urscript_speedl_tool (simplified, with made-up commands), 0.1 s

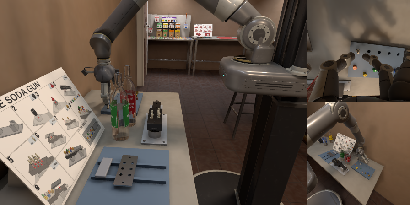R -220 377 940, 0 100 8, -4 -8 100, 21, tips 0 -23 176, 30 124 157, 0 21 178, -30 124 157. Base. Camera 451, 1 39 92, 100 -2 0

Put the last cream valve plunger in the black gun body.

speedl(in_tool([0.001, -0.002, 0.007, 0.00, 0.00, 0.00]), a=5)
rq_move(220)
set_thumb([0.000, 0.000, 0.000])
set_index([0.000, 0.000, 0.000])
set_middle([0.000, 0.000, 0.000])
set_ring([0.000, 0.000, 0.000])
set_base([0.000, 0.000, 0.00])
